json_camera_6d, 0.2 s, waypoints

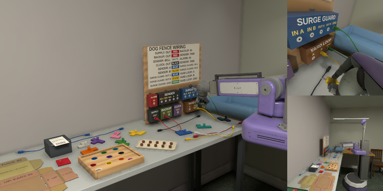R 383 83 1881, -32 83 46, 66 -16 74, 0, tips 16 40 122, 16 63 122, 7 33 72, -8 29 66, -17 31 58. Base. Camera 626, -3 -97 -22
{"arm": {"position": [0.383, 0.083, 1.881], "rotation": [-0.684, -0.539, 0.492, 0.656, -0.159, 0.738], "gripper": 0.000, "thumb": [0.016, 0.040, 0.122], "index": [0.016, 0.063, 0.122], "middle": [0.007, 0.033, 0.072], "ring": [-0.008, 0.029, 0.066], "little": [-0.017, 0.031, 0.058]}, "base": [0.000, 0.000, 0.000]}

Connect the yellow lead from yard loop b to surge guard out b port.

{"arm": {"position": [0.409, 0.048, 1.914], "rotation": [-0.618, -0.555, 0.556, 0.731, -0.145, 0.667], "gripper": 0.000, "thumb": [0.017, 0.055, 0.115], "index": [0.018, 0.049, 0.119], "middle": [0.007, 0.033, 0.071], "ring": [-0.008, 0.029, 0.063], "little": [-0.017, 0.031, 0.058]}, "base": [0.000, 0.000, 0.000]}
